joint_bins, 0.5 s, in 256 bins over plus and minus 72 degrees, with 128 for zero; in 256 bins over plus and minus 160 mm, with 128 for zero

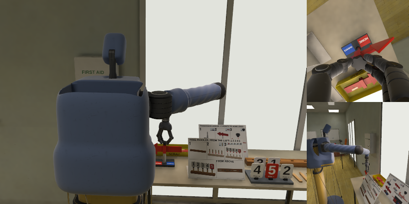R joints 91 46 -107 105 -73 -4 91, 727 -277 199, 0 1 -100, 53 85 1, 27, tips 0 -24 176, 15 25 178, -15 26 178. Torso joints 843. Base. Camera -1218 -273 1040, 97 5 -25, 5 -100 1

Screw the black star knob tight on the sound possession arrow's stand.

129 128 127 128 129 128 128 53 128 102 139 128 148 135 128 150 135 128 128 128 128
